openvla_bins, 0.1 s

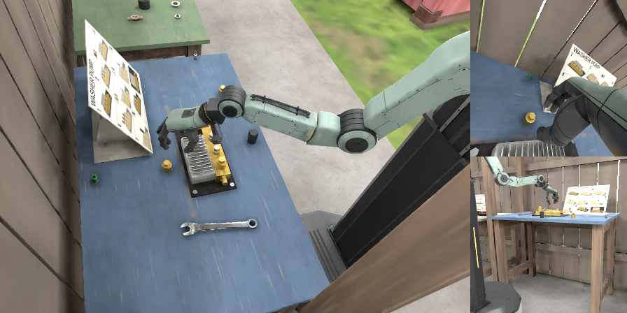R -182 -34 1064, -23 58 78, -95 -29 -7, 45, tips 20 24 148, 31 88 150, 8 88 150, -13 49 79. Base. Camera 1817, 11 -59 -80

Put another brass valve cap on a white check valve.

123 128 129 130 125 114 99 128 128 128 128 128 128 128 128 128 128 128 128 128 128 128
